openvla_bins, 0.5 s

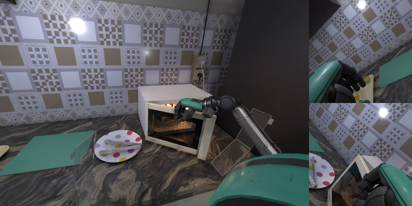R 109 68 580, -34 70 63, -63 -67 40, 5, tips 15 37 124, 21 57 125, 4 57 125, -12 57 121, -27 59 109. L -451 177 164, -23 61 76, 35 78 -52, 26, tips 15 -27 124, 21 -67 126, 4 -67 125, -12 -68 122, -28 -70 109. Base. Head -40 21. Camera 527, 3 -92 -40

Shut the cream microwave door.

148 109 172 128 128 128 12 128 128 128 128 128 128 128 128 128 128 128 128 128 128 128 128 128 128 128 128 128 68 128 128 128 128 128 128 128 128 128 128 128 128 128 128 128 128 128 128 128 128
